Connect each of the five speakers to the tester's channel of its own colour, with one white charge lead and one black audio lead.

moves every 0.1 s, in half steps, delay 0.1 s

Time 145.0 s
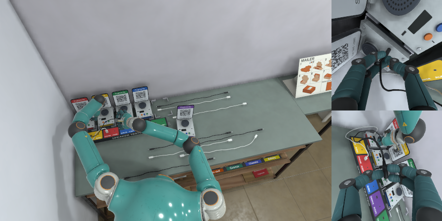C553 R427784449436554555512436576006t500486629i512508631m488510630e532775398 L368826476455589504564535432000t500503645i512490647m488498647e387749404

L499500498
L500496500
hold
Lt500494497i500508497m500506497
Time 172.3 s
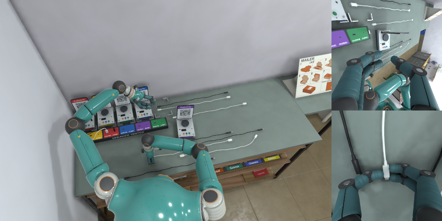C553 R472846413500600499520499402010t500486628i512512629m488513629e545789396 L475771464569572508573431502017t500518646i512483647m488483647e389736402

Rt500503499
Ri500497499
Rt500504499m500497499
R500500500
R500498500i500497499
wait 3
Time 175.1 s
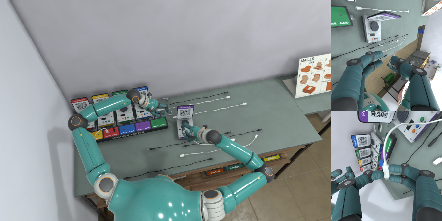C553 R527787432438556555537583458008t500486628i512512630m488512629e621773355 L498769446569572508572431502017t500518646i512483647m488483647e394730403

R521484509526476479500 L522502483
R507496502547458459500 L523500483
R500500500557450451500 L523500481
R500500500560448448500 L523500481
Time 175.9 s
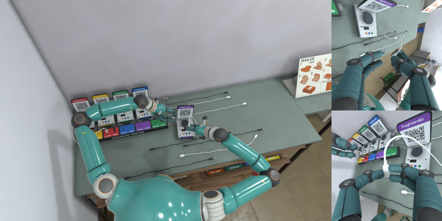C553 R531784433437554555577549540008t500486628i512512630m488512629e622769353 L507769438569572508572431502017t500518646i512483647m488483647e399728404

R500500500560448448500 L522502479
R500500500558448450500 L522504479
R500500500558448450500 L520506480502500499500
R500500500560448448500 L518508480
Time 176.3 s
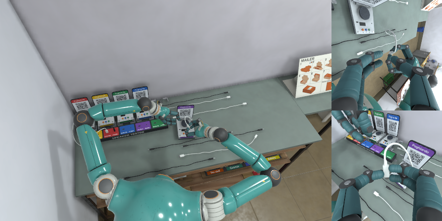C553 R531784433437554555562492578008t500486628i512512630m488512629e623768353 L512770434569572508572431502017t500518646i512483647m488483647e402726405

R498500501560448448500 L516506486
R498500501555452452500 L511506489
R500500500534470470500 L504504494
R502500499513490489500
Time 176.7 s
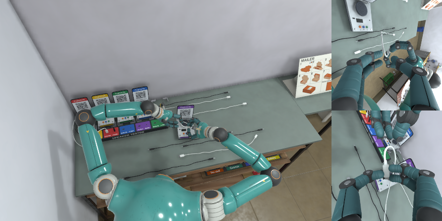C553 R530784433437554555518441579008t500486628i512512630m488512629e622767353 L516771431569572508572431502017t500518646i512483647m488483647e404725406

hold
hold
hold
hold
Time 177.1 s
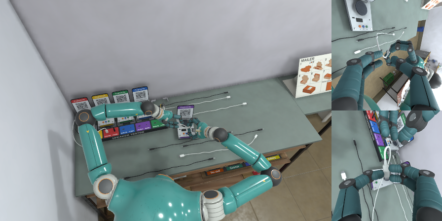C553 R531784433437554556511436576008t500486628i512512630m488512629e623767353 L516771430569572508572431502017t500518646i512483647m488483647e404725406

hold
hold
hold
hold
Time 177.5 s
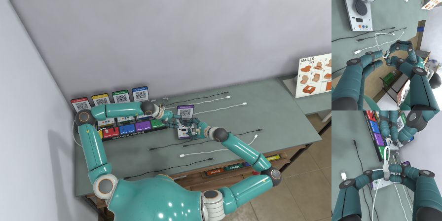C553 R531784433437554556511436576008t500486628i512512630m488512629e623767353 L516771430569572508572431502017t500518646i512483647m488483647e404725406

hold
hold
hold
hold
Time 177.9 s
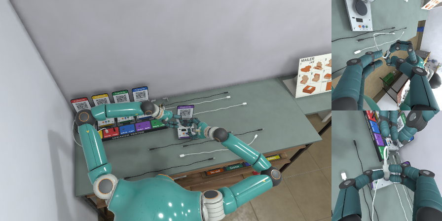C553 R531784433437554556511436576008t500486628i512512630m488512629e623767353 L516771430569572508572431502017t500518646i512483647m488483647e404725406

hold
L518516508513506506500e525488504
L533528515528510513500
R500500500 L533524509533510513500
L523512500528510513500
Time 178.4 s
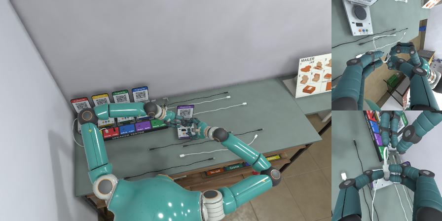C553 R530784433437555555511436576008t500486628i512511630m488512629e623767353 L519775432566574513575434492017t500518646i512483647m488483647e409723406

L514512486518506508500
L513512478
L512512476
L515512482
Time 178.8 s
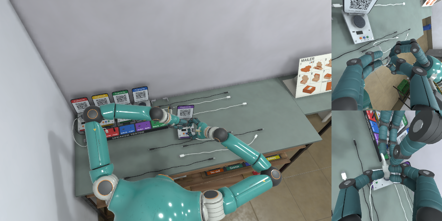C553 R530784433437555555511436576008t500486628i512511629m488512630e623767353 L523778430562575521578441480018t500518646i512483647m488482647e415719406

L518512491
Rt500504498i500497499m500495498 L518512497m500502500
L514512503m500502500
L510508505
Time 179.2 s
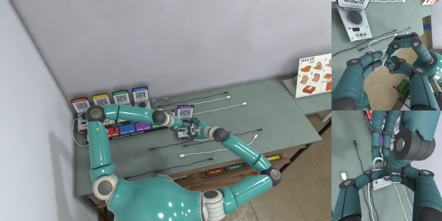C553 R531784433437555555511436576009t500486628i512511629m488513630e623767353 L526780428562575521578441480018t500518646i512483647m488482647e418719407

R500500500t500503499m500496499
Ri500498500m500497499
L500500500t500495500i500504500m500505500
Li500505500m500506500
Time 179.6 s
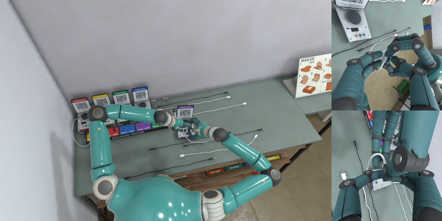C553 R530784433437554555511436576008t500486629i512511630m488512630e623767353 L528781429562575521578441480017t500518646i512483647m488483647e420719407

Lt500494500i500505500
Lt500494500i500505500m500506500
Lt500494500i500505500m500506500
Lt500494500i500501500m500506500
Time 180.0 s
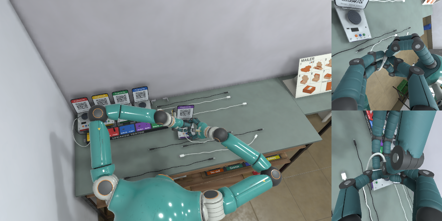C553 R531784433437554555511436576009t500486629i512511630m488512630e623767353 L528781429562575521578441480005t500511646i512488647m488489647e420719407

Lt500496499m500506499
Lt500498499i500503499m500502499
Lt500487494i500512496m500511495
Lt500476487i500521491m500520490
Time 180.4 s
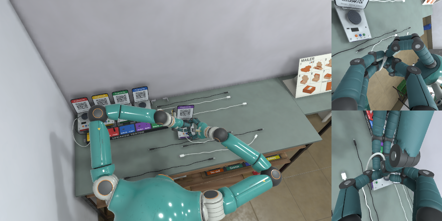C553 R531784433437554555511436576009t500486629i512511630m488512630e623767353 L528781429562575521578441480002t500509646i512488647m488491648e420719407

Lt500469479i500526486m500526485
Lt500471480
Ri500497498m500497498 Lm500525486
Ri500496498m500497498 Lt500474482m500519489
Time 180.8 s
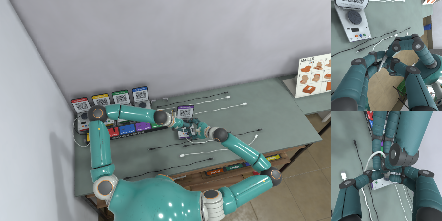C553 R531784433437555555511436576008t500486629i512512631m488511630e623767353 L527781429562575521578441480000t500504644i512489647m488500643e419719407

Rt500504498 Li500526487m500516491
hold
hold
hold
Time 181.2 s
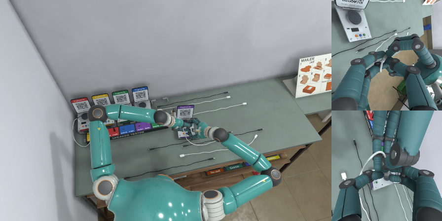C553 R531784433437554556511436576008t500486629i512511630m488511630e623767353 L528781429562575521578441480000t500504644i512489647m488501643e419719407

hold
hold
hold
hold
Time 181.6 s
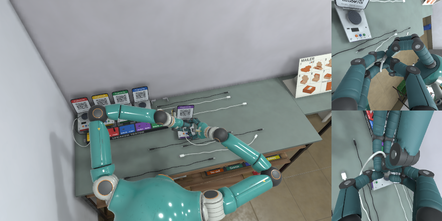C553 R531784433437554556511436576008t500486629i512511630m488511630e623767353 L528781429562575521578441480000t500504644i512489647m488501644e419719407

hold
hold
Rt500502499i500498499m500498499
Rt500500499i500499500m500499500
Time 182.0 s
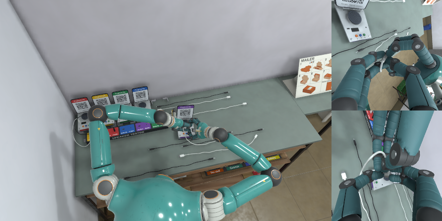C553 R531784433437554556511436576008t500486629i512511630m488511630e623767353 L528781429562575521578441480000t500504644i512489647m488501644e419719407

Rt500498500i500502500m500502500
Rt500497500i500503500m500503500
Rt500496500i500505500m500505500
Rt500494500i500509500m500507500
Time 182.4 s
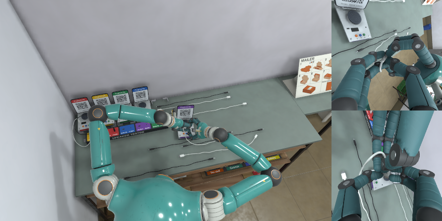C553 R531784433437554556511436576011t500484629i512513630m488512630e623767353 L528781428562575521578441480000t500504644i512489647m488501644e420719407

Rt500493500i500507500m500506500
Rt500496501m500505501
Rt500499501 Lt500476484i500524488m500515491
Lt500481489i500520491m500510494
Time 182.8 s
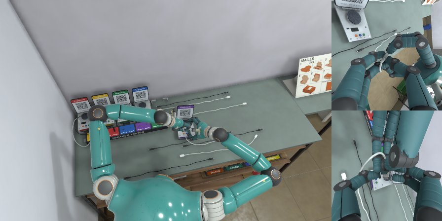C553 R530784433437554555511436576026t500477629i512521630m488520630e623767353 L528781429562575521578441480000t500504644i512489647m488501644e420719407

Lt500487493i500515494m500506497
Lt500489494i500513495m500504498
Lm500505498
hold
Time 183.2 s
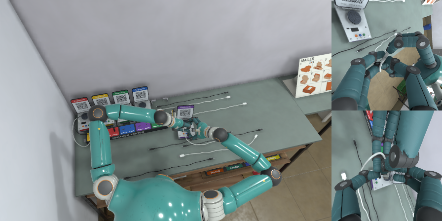C553 R530784433437554555511436576025t500478630i512521631m488520631e623767353 L528781429562575521578441480000t500505644i512489647m488499644e420719407

hold
B500499500
B500496500
B501491500
B501487500
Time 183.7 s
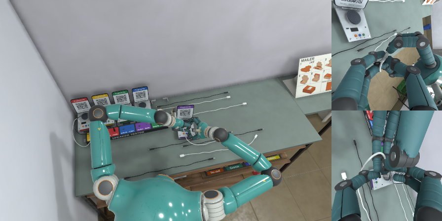C553 R531784433437555556511436576025t500478630i512521631m488520631e623767353 L528781428563575521578441480000t500505644i512489647m488499645e420719407

B501482500
B501478500
B502475500
B502472500
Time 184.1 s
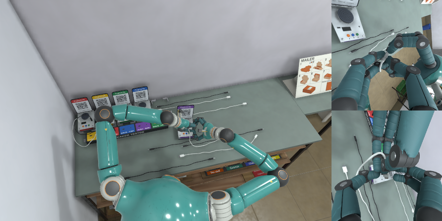C553 R540784432437555556511436576025t500478630i512521631m488520631e631767353 L537781428562575521578441480000t500505644i512489647m488499645e428719407

B502470500
B502467500
B502465500
B502464500
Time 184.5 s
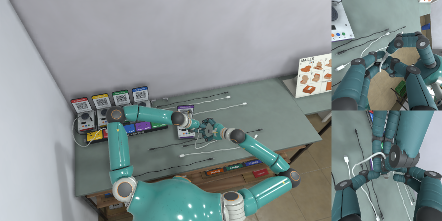C553 R554784431437555556511436576025t500478630i512521631m488520631e644767352 L551781427562575521578441480000t500505644i512489647m488499645e441719406

B503463500
B503463499
B502463499
B502464500
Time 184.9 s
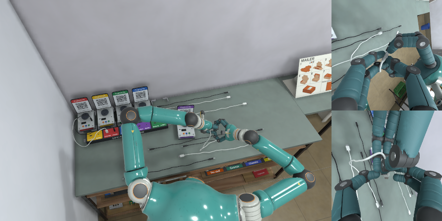C553 R572784430437555556511436576025t500478630i512521631m488520631e664767350 L570781425562575521578441480000t500505644i512489647m488499645e462719404

B502466500
B502468500
B502470500
B502473500
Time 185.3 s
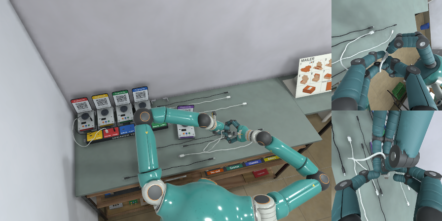C553 R585784429437554556511436576025t500478630i512521631m488520631e676767349 L583781424562575521578441480000t500505644i512489647m488499645e473719403

B502476500
L498500501 B501480500
B501485500
B501489500
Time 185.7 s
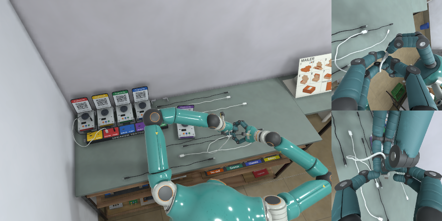C553 R596784428437554556511436576025t500478630i512521631m488520631e686767348 L593781423562575521578441480000t500505644i512489647m488499645e484719402

B500493500
hold
hold
hold
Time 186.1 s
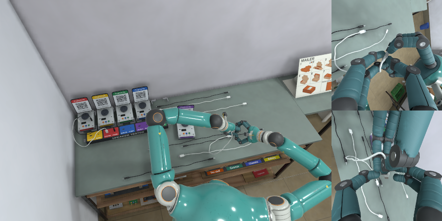C553 R598784427437554556511436576025t500478630i512521631m488520631e690767347 L595781423562575521578441480000t500505644i512489647m488499645e487719402

hold
hold
hold
hold
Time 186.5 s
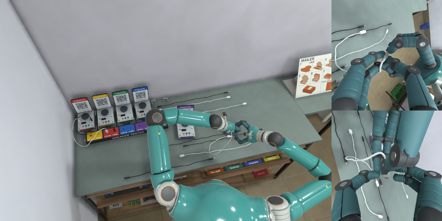C553 R598784427437554556511436576025t500478630i512521631m488520631e690767347 L595781423562575521578441480000t500505644i512489647m488499645e487719402

hold
hold
hold
R518506502
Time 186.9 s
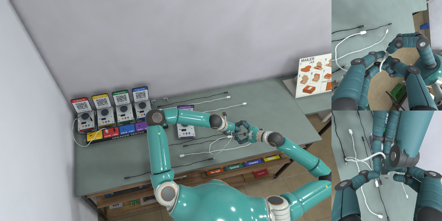C553 R598784427437554556511436576025t500478630i512521631m488520631e690767347 L595781423562575521578441480000t500505644i512489647m488499645e487719402

R533510503
R541512502500504504500
R539510500499506509500 L500496500
R528508500497510514500 L501478502
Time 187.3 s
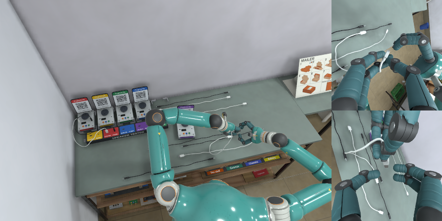C553 R606786428437553557515436576025t500478630i512521631m488520631e692766340 L595781423562575521578441480000t500505644i512489647m488499645e487719402

R519506499496514518500t500497500i500503500m500504500 L503452507
R515504499497514520500t500494500i500506500m500507500 L503426514506500498500
R515504499499514520500 L504408518511502494500
R514504497497514520500 L506398521516502492500
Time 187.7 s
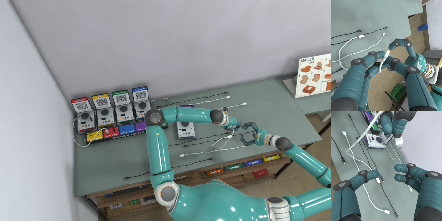C553 R609787428436546562530441575032t500475630i512524631m488524631e694767336 L595769425564574523577440478000t500505644i512489647m488499645e486717400

R514502497497512520500 L507398525520502490500e492470479
R511498496497512520500 L507398529520502490500
R507496495497512520500 L507402531520500490500
R497496499497512520500 L506404532520500490500
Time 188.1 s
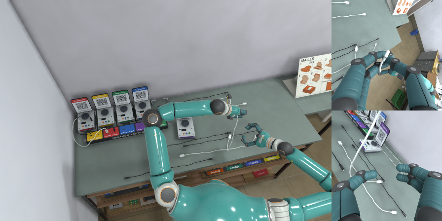C553 R612787427436537567546448573038t500472630i512527631m488527631e695767330 L597746431569565531573439468000t500505644i512489647m488499645e484712397

R492494501497510520500 L504402535522500490500
R489494504498510522500 L503402535522500492500
R487496505498510522500 L500404534522500492500e508482488
R487498505498510522500 L499402532522500492500e508482488
